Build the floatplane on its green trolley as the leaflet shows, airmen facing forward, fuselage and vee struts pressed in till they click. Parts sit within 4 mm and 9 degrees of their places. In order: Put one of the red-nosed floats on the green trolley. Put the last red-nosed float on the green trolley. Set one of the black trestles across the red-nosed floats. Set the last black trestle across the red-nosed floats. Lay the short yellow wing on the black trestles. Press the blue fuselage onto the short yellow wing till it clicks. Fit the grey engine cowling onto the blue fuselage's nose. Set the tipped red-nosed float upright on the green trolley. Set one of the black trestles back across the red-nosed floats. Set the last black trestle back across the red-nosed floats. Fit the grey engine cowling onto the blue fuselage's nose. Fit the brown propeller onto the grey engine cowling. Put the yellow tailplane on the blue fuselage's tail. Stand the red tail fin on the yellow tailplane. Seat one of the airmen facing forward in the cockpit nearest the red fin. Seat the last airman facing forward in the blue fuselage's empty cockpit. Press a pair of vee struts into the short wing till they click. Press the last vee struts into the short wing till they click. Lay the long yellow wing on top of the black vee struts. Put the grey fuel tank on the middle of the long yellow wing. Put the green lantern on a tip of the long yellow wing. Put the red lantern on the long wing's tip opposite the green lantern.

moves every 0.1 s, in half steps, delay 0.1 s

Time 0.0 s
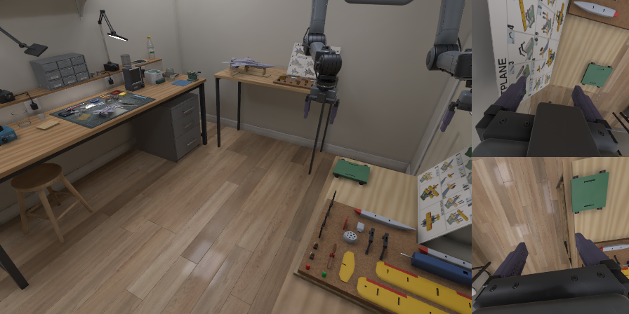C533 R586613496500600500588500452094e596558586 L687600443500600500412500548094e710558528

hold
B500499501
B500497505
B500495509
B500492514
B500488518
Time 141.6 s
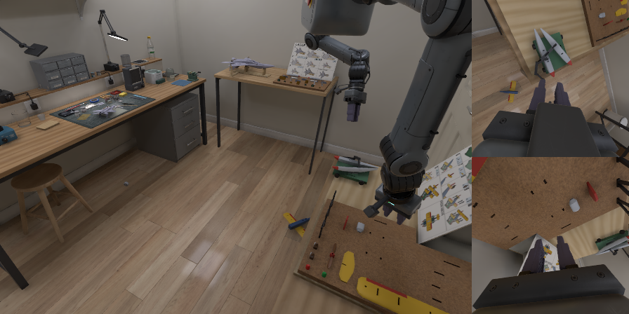C533 R618640389537589526442500582028e584503361 L635627523491586450415467459022e607556625

hold
R499500506494490499494 L504516496
R499498515488476496500 L509534491
R497498523483462494500 L515556483
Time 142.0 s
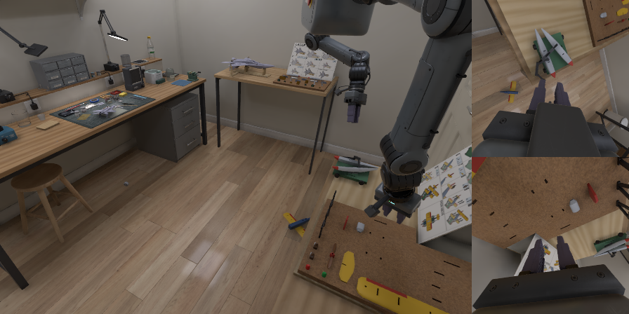C533 R618640390537589526438503578028e584503361 L635629523491586450415467459022e607556624

R495498531477450493500 L522574478
R496496534474444494500 L525584477
R496496534474442494500 L524584479502500501500
R495498536476442495500 L518568482
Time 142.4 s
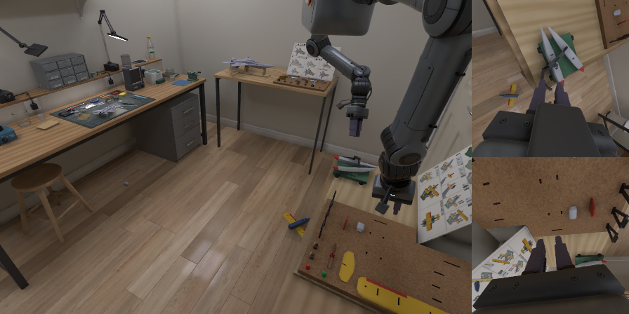C533 R618639397532592523414518547022e584502361 L640646518491586450415467459022e608563616

R495498536476442495500 L513550488500500500500
R495498536478440495500 L506532496
R495496536479440496500 L503518499
R497496537480440495500
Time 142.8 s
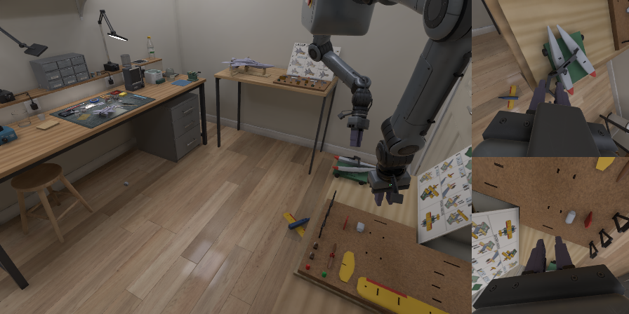C533 R617638404526595519404526500022e585503361 L643656516490586450415467459022e610567609

R495498536479440496500
R494498535481440497500
R495496536483440498500
R497496537483438498500
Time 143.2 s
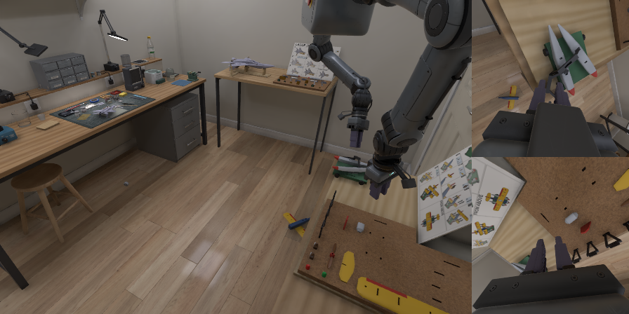C533 R615637413519597515418525448022e587507361 L643657516490586450415467459022e610567608

R498496535483438498500
R495496536485440499500
R494498535486440502500
R495498536486438502500e524524505
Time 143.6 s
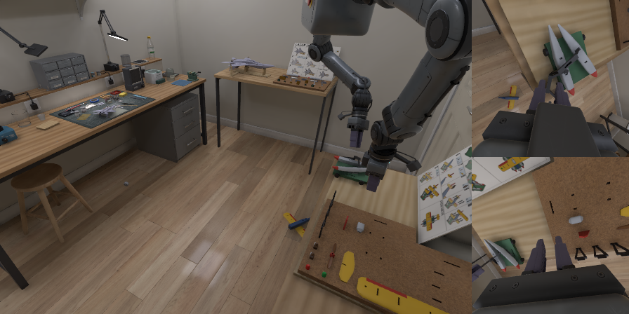C533 R615637420514598512447518417022e589510362 L643657516491586450415467459022e610567608

R495496536488438501500e526522506
R495496536490438502500
R494496533489438504500
R495496536489438504500
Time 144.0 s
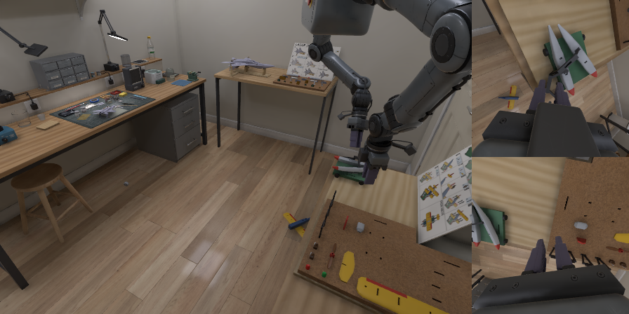C533 R614636428508599508492509401022e594515363 L643657516491586450415467459022e610567608

R495496536491438504500
R495498536493438505500
R496496534493438505500
R497496537495438506500e552534522
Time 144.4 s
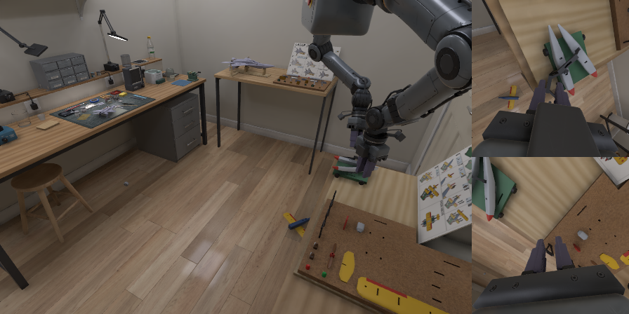C533 R612635436502600504539503408022e601522366 L643657516491586450415467459022e610567608

R495496536496438507500
R495496536496436507500
R494496535495436509500
R496498534497438510500
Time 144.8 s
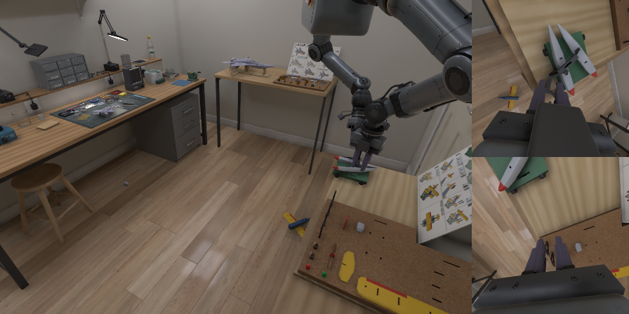C533 R611634444496600500578503438022e612530372 L643657516491586450415467459022e610567608

R496498534498440508500
R496496530499450506500
R497498523501460507500
R498498513499474506500
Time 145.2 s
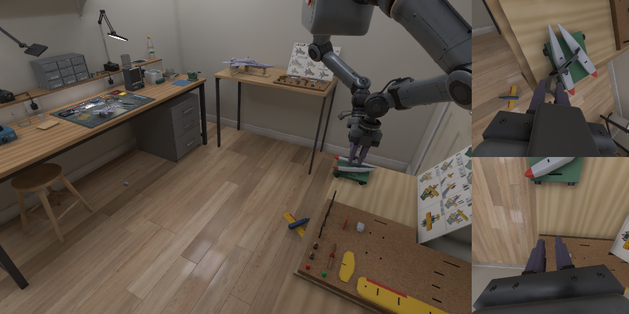C533 R611633451491600497597508475022e624538381 L643657516491586451415467459022e610567608

R496498507498486504500
hold
hold
hold
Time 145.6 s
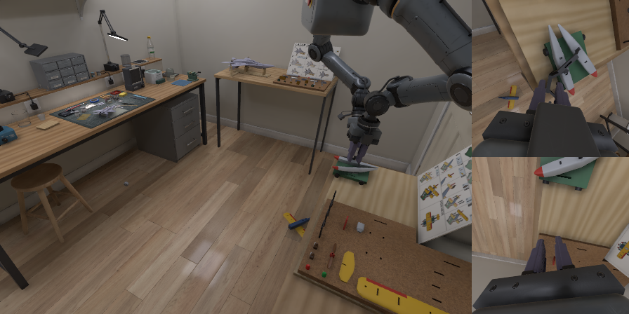C533 R610633453489599495598510485022e628540385 L643657516491586450415467459022e610567608

hold
L495516497
L489530495
R500500500 L486538493
L488542494
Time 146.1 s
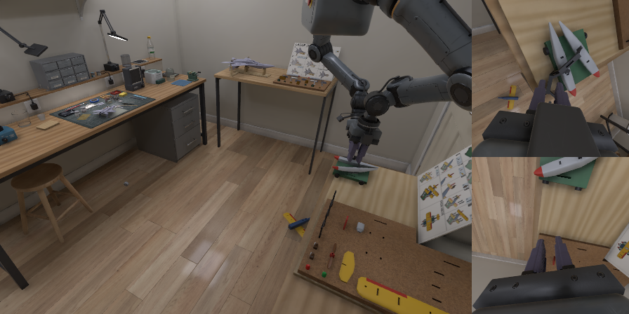C533 R610633452489599495598510485022e628540385 L641660515490586450415467459022e610568607

L487542495
L487538495
L490528497503500499500
L495518497
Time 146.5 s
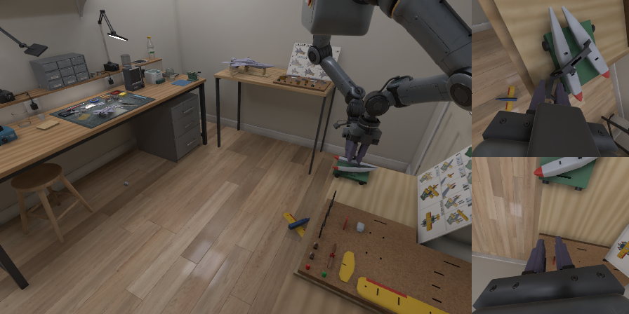C533 R611633453489599495598510485022e628540385 L638670514490586451415467459022e609571602

hold
hold
L500500500500500500478
L500500500
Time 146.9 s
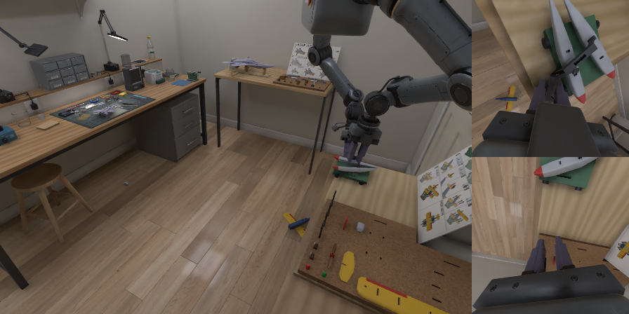C533 R611633453489599495598510485022e628540385 L638671514491587451415468458022e608571601

hold
hold
hold
hold
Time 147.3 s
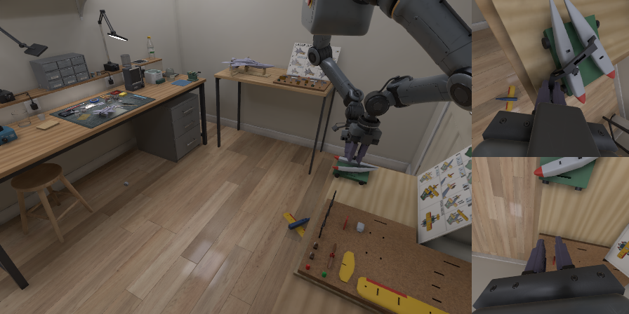C533 R611633453489599495598510485022e628540385 L638671514491587451415468458009e608571601

hold
hold
L488484505
L475466514
L461444525498500499500
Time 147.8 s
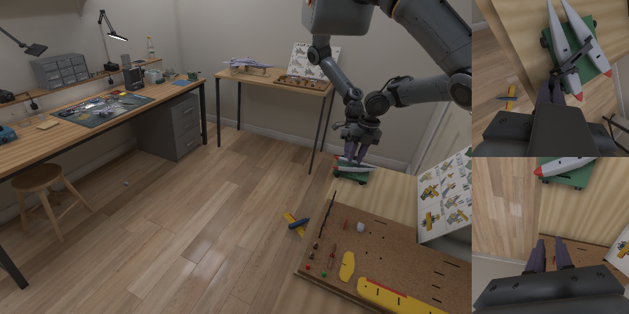C533 R611633452489599495598510485022e628540385 L636669514491587451415468458009e608570603

L452428529494504495500
L446420531487512482500
L447418529480520468500
L453428526477526457500
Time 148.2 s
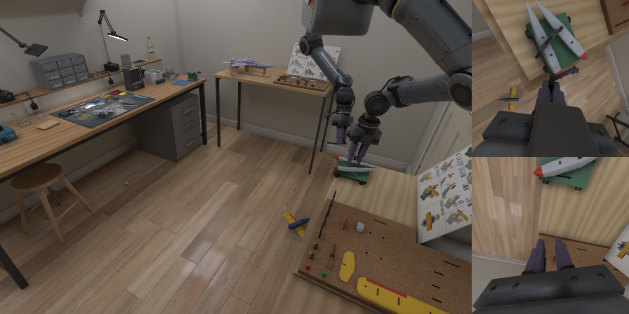C533 R611633453489599495598510485022e628540385 L626653521496584446410474466009e599562617

L468442520474528449500
L477452515476526445500
R502502501 L482460513479524444500
R511506514 L486466511481522441500
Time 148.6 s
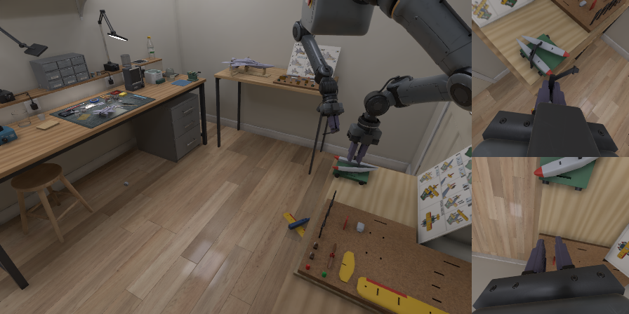C533 R611633453489599495598510485022e628540385 L619640525513572431401506488009e591548632

R521512533 L488470510483520440500
R533520555 L490474511486518439500
R544528572 L493478510489514438500
R553530581502498501500e549530581 L494478508491512437500
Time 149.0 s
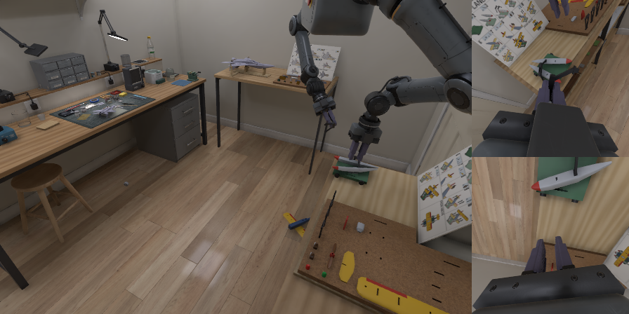C533 R616637462489599495598510485022e633544393 L616634528531552420413550499009e586543635

R554530583e544526585 L494478508494510436500
R556532584e537524586 L495478509495506435500
R553532585 L494480508497502436500
R553532585 L494480508498498436500
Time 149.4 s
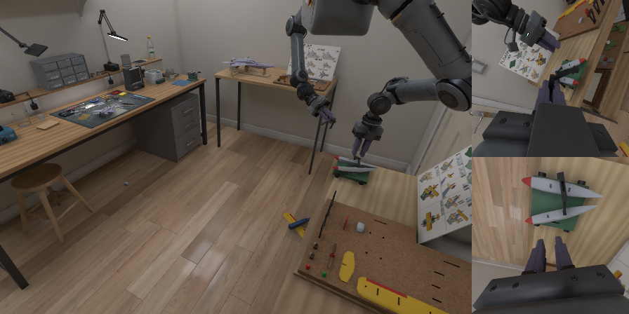C533 R629644481489599496598510485022e643550411 L615629530546529416447585500009e582544633

R552530580501500498500 L494480508500496437500
R541528565 L494482508501494445500
R530526547 L495486506500494455500
R517520524 L496490504501496471500
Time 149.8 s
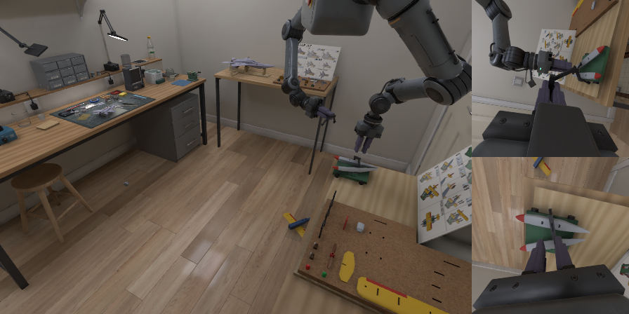C533 R639651498489599496598510485022e648554432 L613625532557504418493600500009e575550626

R506514510 L499494502501496485500
R501508503
hold
L502500501500500500500
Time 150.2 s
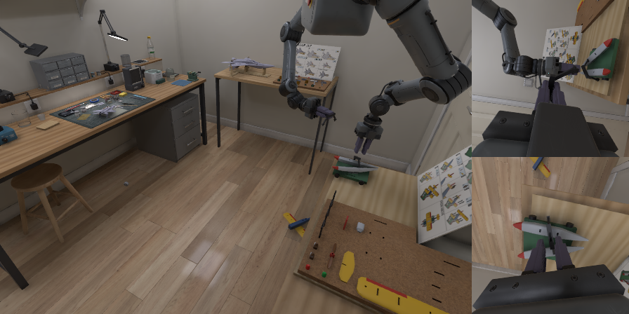C533 R640653499489599496598510485022e648554434 L613624532559500419500600500009e574551625

hold
R500502500
R500514500
R497528501
R496536500
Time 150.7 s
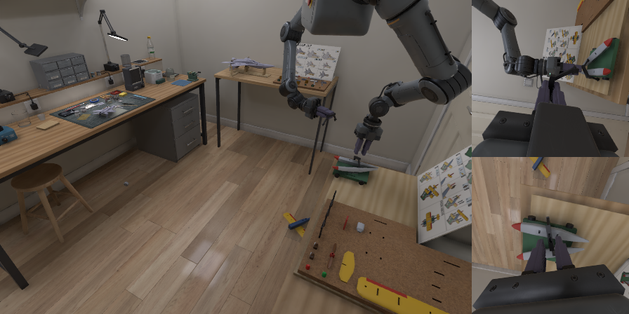C533 R640657499489599496598510485022e647555434 L613624532559500419500600500009e574551625

R496536500
R497528501
R498518499
hold
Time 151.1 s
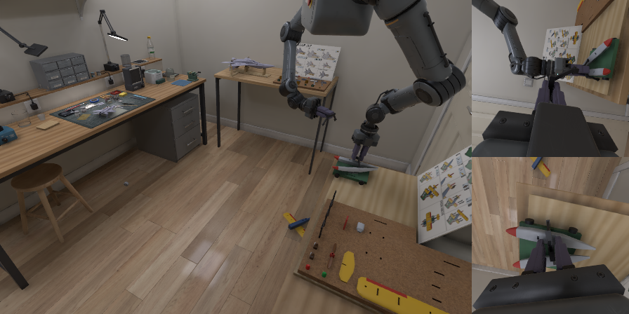C533 R639663499489599496598510486022e645557436 L613624532559500419500600500009e574551625

R500502500
R500500500500500500478
hold
hold
hold
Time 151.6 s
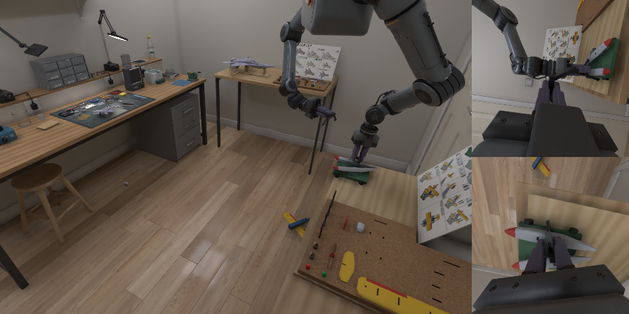C533 R639663499489599496598510486016e645557436 L613624532559500419500600500009e574551625

hold
hold
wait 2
R501496503
R502492505
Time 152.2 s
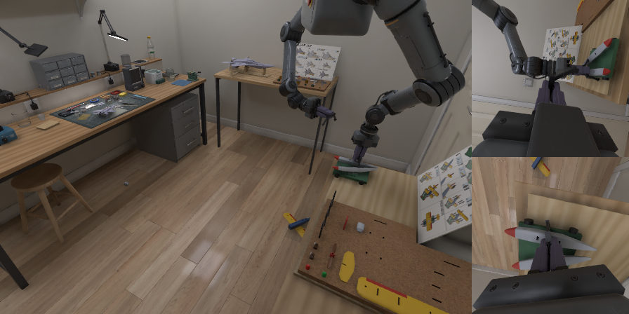C533 R639663499489599496598510485009e645557436 L613624532559500419500600500009e574551625

R502488505
R502486505
R504476509498502499500
R505462512498504499500
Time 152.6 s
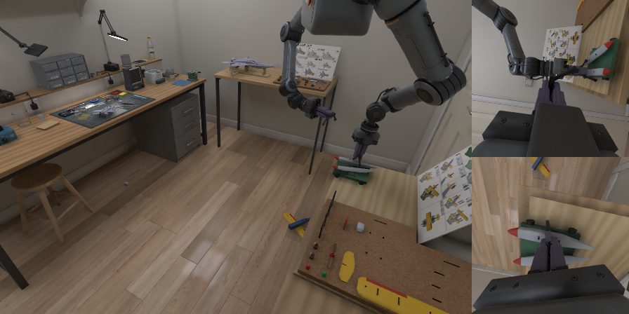C533 R640660500490599496598510485009e646557436 L613624532559500419500600500009e574551625

R505448507498514499500
R504440493496528500500
R499448470491544500500e517478475
R494464450487556498500e527466469
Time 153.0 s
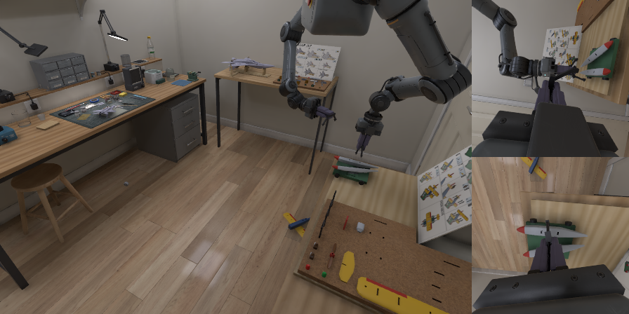C533 R641648500490599495595508469009e648555435 L613624532559500419500600500009e574551625

R490482436487560498500e528462463
R485494432487560498500e521464459
R484500429488560496500e503480450
R485504427488560496500e482496442
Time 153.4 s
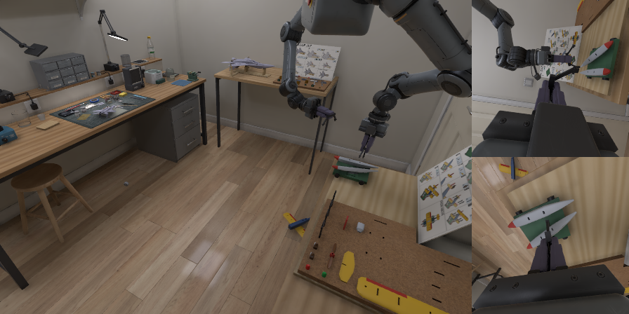C533 R638645484489599491567501426009e653546424 L613624532559500419500600500009e574551625

R484508425488562496500e473502439
R486508426488560494500e470502440
R485508427488560494500
R485508427488560494500
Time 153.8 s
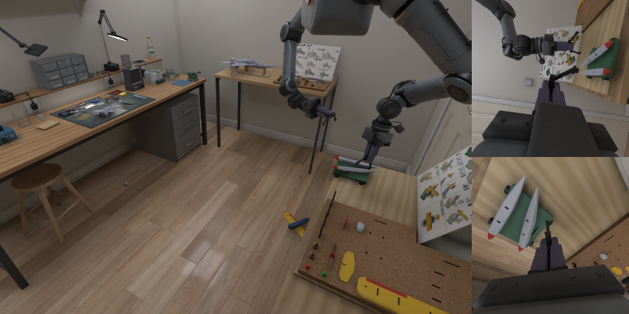C533 R634646467487598487527491404009e646547410 L613624532559500419500600500009e574551625

R486508426486560493500
R486508426487560491500
R483508427487558491500
R484510425487558491500
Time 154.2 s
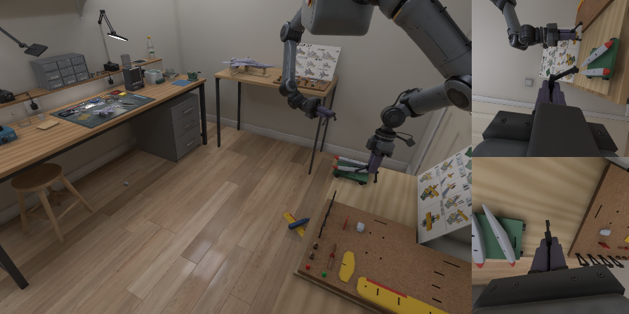C533 R631648453487598484486482403009e640546400 L613624532559500419500600500009e574551625

R485508427487558491500
R486508426487560491500
R486508426488560489500
R486508426486558488500
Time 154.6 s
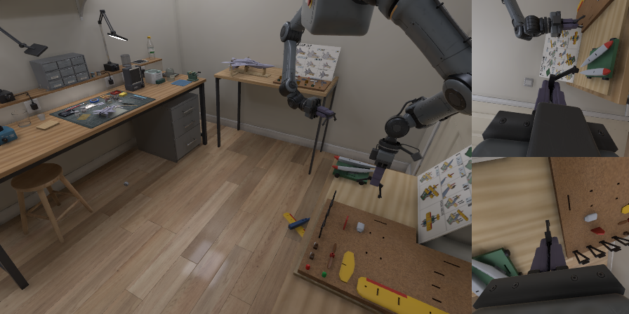C533 R628650434485597480438475426009e627542386 L613624532559500419500600500009e574551625

R485508427486558488500
R485508427487558487500
R484508425487558487500
R484506425487556487500
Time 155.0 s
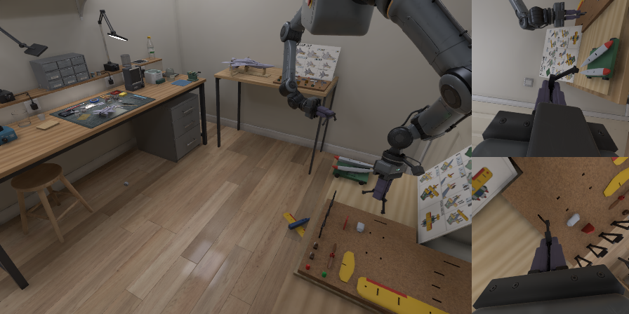C533 R625652420485596477412476458009e620539380 L613624532559500419500600500009e574551625

R485506427485556486500
R487508428485558486500
R485508427485558486500
R485508427486556484500
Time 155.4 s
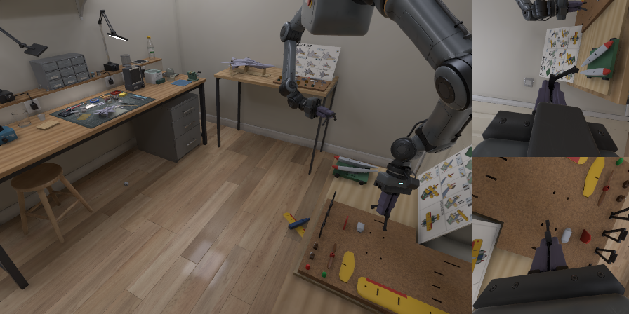C533 R621653401483595472401485509009e609533373 L613624532559500419500600500009e574551625

R484512429486554484500
R486516435488550485500
R491524451490538488500
R496530469495524493500
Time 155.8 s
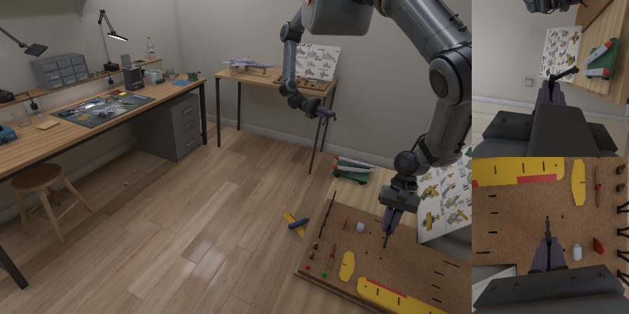C533 R618657387483594469411499545009e604531370 L613624532559500419500600500009e574551625

R497528487497512496500
R498518495498504499500
R498508499
R500502500
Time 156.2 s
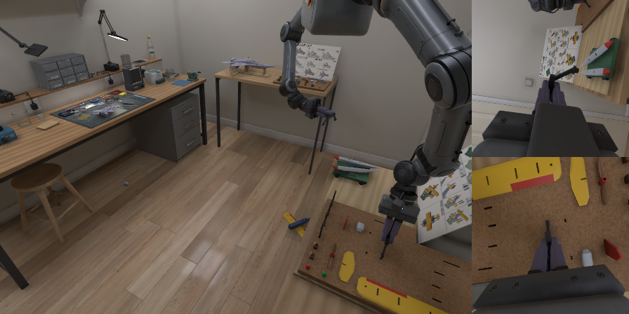C533 R617662385483594469414501550009e604533371 L613624532559500419500600500009e574551625

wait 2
R500502500
R500504500501502498500
R498504499
R498504499
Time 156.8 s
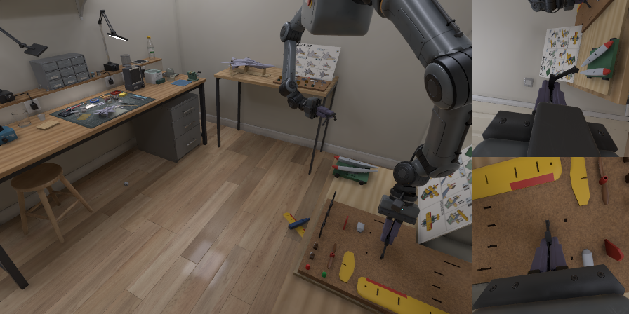C533 R618662385483594469414501551009e604533371 L613624532559500419500600500009e574551625

R500506500
R502508501
R500510500
R500512500
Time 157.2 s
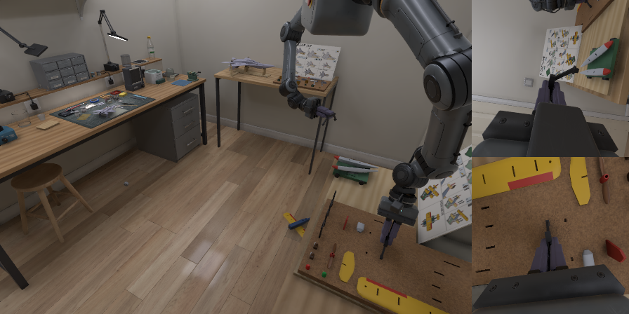C533 R617663385483594470414501551009e604534372 L613624532559500419500600500009e574551625

hold
hold
R500502500500500500513
hold
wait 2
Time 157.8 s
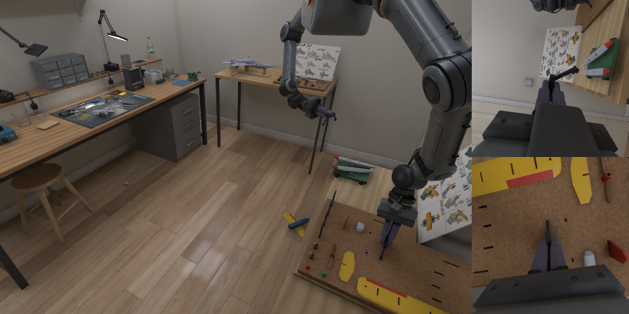C533 R617665385483594470414501551009e604535372 L613624532559500419500600500009e574551625

hold
hold
hold
hold
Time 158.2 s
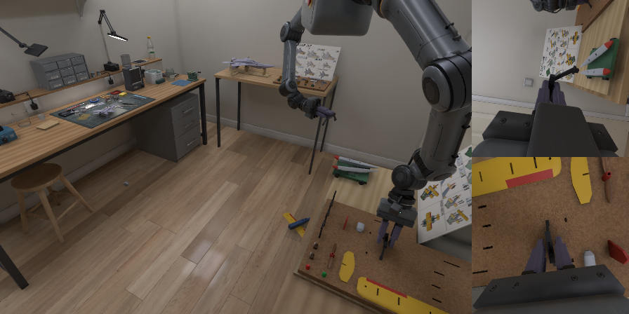C533 R617665385483594470414501551022e604535373 L613624532559500419500600500009e574551625

hold
hold
hold
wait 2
R504482506
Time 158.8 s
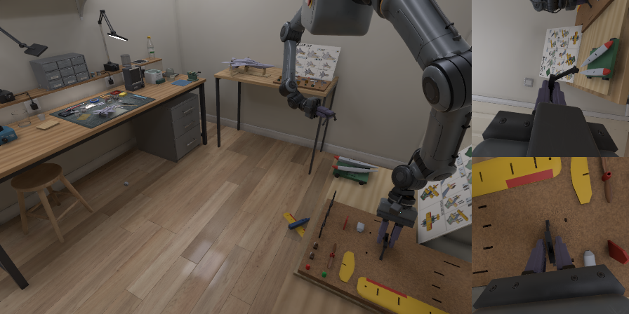C533 R617665385483594470414501551022e604535373 L613624532559500419500600500009e574551625

R508462515500498500500
R513452527501494503500
R513452545502486505511
R513464572503470508500e528510512
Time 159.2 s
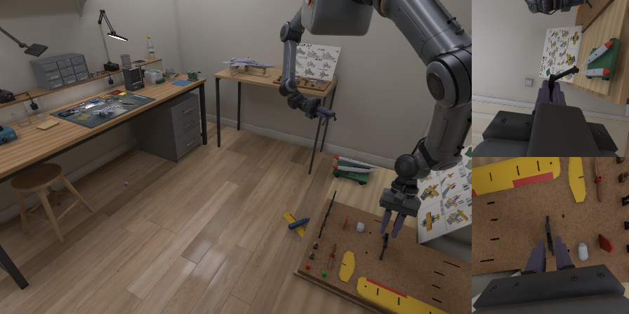C533 R620655391483594469411499546022e605532371 L613624532559500419500600500009e574551625

R514484592503456513500e545534531
R515496604504448515500e553554549
R513502607503446517500
R513504607502446519500
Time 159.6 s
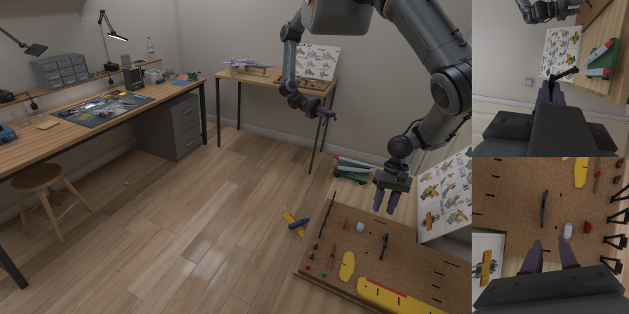C533 R622653410485593466402490515033e612538377 L613624532559500419500600500009e574551624

R511504606502446519500
R513504607502446519500e579544596
R512504605502446519500e600524609
R517502605501446521500e602512621
